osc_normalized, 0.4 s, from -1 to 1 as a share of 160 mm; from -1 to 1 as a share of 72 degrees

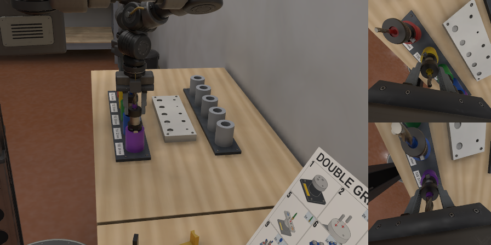R 329 -94 150, 1 0 -100, 98 -18 1, 41. L 372 202 151, 0 0 -100, 52 -86 0, 41. Base. Camera 42 -1226 738, 33 82 -47, 94 -34 6

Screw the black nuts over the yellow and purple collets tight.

[0.002, 0.000, -0.002, 0.000, 0.000, -0.715, 0.43, -0.002, 0.000, -0.002, -0.001, -0.004, -0.714, 0.43, 0.000, 0.000, 0.000]
